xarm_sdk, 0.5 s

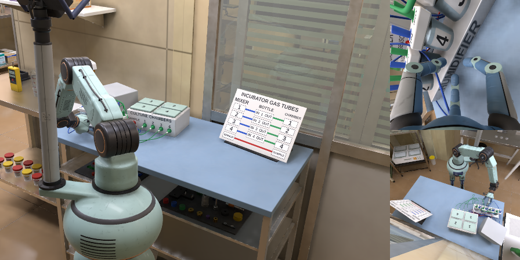R 591 314 33, 78 -33 -53, -49 20 -85, 37, tips 0 -27 146, 23 13 146, -22 13 145. Base. Camera -1169 -393 897, 90 10 -42, 14 -99 5
arm.set_servo_cartesian([590.8, 314.5, 32.8, -122.3, -0.2, -112.6])
arm.set_gripper_position(220)
arm.move_thumb(0.0, -27.3, 145.6)
arm.move_index(22.9, 13.3, 145.6)
arm.move_middle(-21.8, 12.8, 145.4)
base.move(0.0, 0.0, 0.0)

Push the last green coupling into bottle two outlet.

arm.set_servo_cartesian([601.7, 342.3, 32.2, -120.3, -0.2, -112.9])
arm.set_gripper_position(240)
arm.move_thumb(0.0, -28.3, 146.5)
arm.move_index(24.5, 14.3, 146.2)
arm.move_middle(-24.0, 13.7, 146.8)
